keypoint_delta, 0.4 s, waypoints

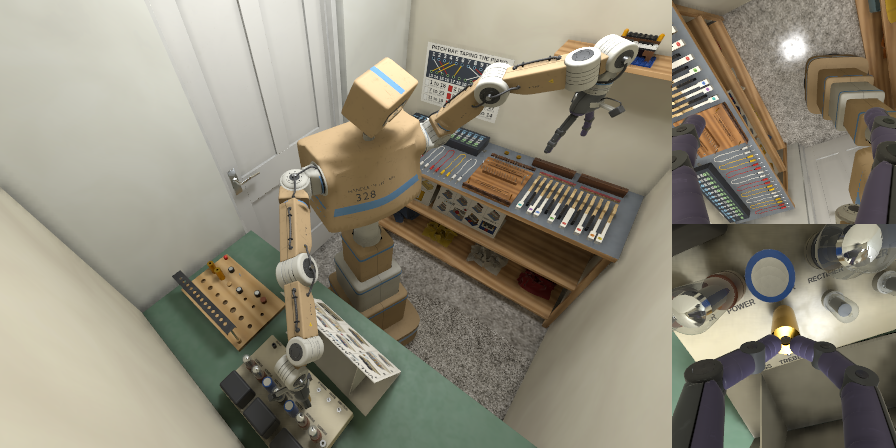R -181 1089 277, -2 100 2, -44 -3 90, 6, tips 0 -10 144, 0 12 146. L 625 580 801, 0 100 0, -88 0 -47, 126, tips 0 75 146, 0 -74 147. Base. Camera 1227, -5 74 67, 100 7 0

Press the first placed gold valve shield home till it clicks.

R500513503497500507502501497t500512494i500479490 L500500499500500500500500500 B501500500
